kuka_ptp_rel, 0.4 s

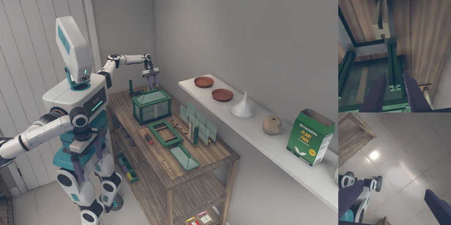R joints 159 73 -130 119 -62 105 -137, 320 -349 342, 0 0 -100, 0 -100 0, 128. L joints 94 112 -105 55 -53 86 77, 202 701 136, 39 -36 -85, 68 73 0, 36. Torso joints 395. Base. Camera 888 -999 1159, -26 79 -56, 95 32 0

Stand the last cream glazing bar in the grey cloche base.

R: PTP_REL {A1 -0.17, A2 0.06, A3 -0.13, A4 0.11, A5 -0.20, A6 -0.21, A7 -0.02}
L: PTP_REL {A1 -0.47, A2 -1.46, A3 8.34, A4 -4.75, A5 -4.76, A6 8.57, A7 -1.24}
L: GRIP(41.6)
SET_torso({t1 1.6})
